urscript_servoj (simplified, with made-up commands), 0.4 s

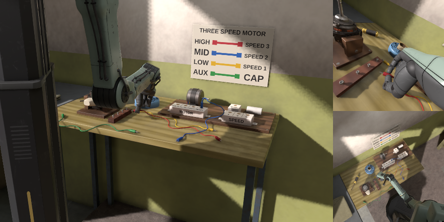R joints -62 4 91 22 -60 -14, 236 501 827, -22 9 -97, 26 97 3, 0, tips 22 42 128, 25 66 131, 8 53 81, -13 49 72. Torso joints 741. Base. Camera 99 -926 1330, 18 93 -33, 98 -18 2
servoj([-1.0773, 0.0620, 1.5910, 0.3820, -1.0466, -0.2460])
rq_move(255)
set_thumb([0.022, 0.042, 0.128])
set_index([0.025, 0.066, 0.131])
set_middle([0.008, 0.053, 0.081])
set_ring([-0.013, 0.049, 0.072])
set_torso([0.741])
set_base([0.000, 0.000, 0.0000])

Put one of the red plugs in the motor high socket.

servoj([-1.0825, 0.0617, 1.6677, 0.1737, -1.0270, -0.3419])
set_thumb([0.023, 0.045, 0.127])
set_index([0.025, 0.063, 0.129])
set_middle([0.008, 0.054, 0.077])
set_ring([-0.013, 0.050, 0.068])
set_base([0.000, 0.000, -0.0001])
